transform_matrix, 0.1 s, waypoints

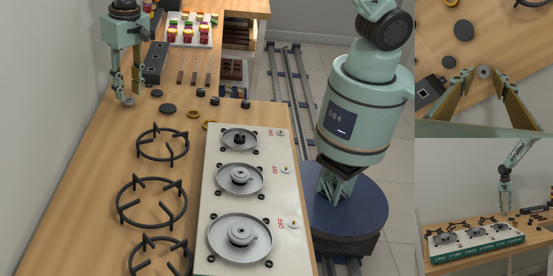R 812 -354 57, 0 0 -100, 99 14 0, 51. Base. Camera 1406 683 743, -54 -60 -59, -77 63 7
matrix: -0.137 0.991 0.002 0.812 0.991 0.137 0.001 -0.354 0.001 0.002 -1.000 0.057; gripper: 0.051
base: 0.000 0.000 0.000

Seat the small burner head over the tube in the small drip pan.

matrix: -0.130 0.992 0.002 0.812 0.992 0.130 0.001 -0.353 0.001 0.002 -1.000 0.040
